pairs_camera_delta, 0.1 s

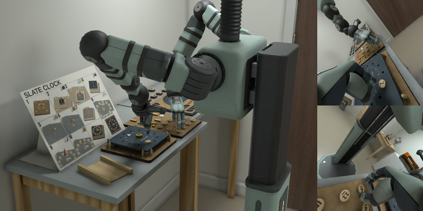R 85 79 1837, 1 94 33, 11 33 -94, 30, tips 12 18 104, 20 60 106, 6 61 106, -8 34 55. L -42 98 1667, -1 94 34, -15 34 -93, 0, tips 18 -37 67, 14 -41 105, 5 -36 62, -8 -34 55. Base. Camera 741, 0 -94 -34

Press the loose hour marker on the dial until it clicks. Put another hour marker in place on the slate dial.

R: position x=+0 y=+0 z=+0 grip=-1 thumb thumb_x=+0 thumb_y=+0 thumb_z=+0 index index_x=+0 index_y=+1 index_z=+0 middle middle_x=+0 middle_y=+0 middle_z=+0 ring ring_x=+0 ring_y=+0 ring_z=+0 | L: position x=+0 y=+0 z=+0 thumb thumb_x=+0 thumb_y=+0 thumb_z=+0 index index_x=+0 index_y=+0 index_z=+1 middle middle_x=+0 middle_y=+0 middle_z=+0 ring ring_x=+0 ring_y=+0 ring_z=+0 | base forward=+0 left=+0 turn_left=+0.0
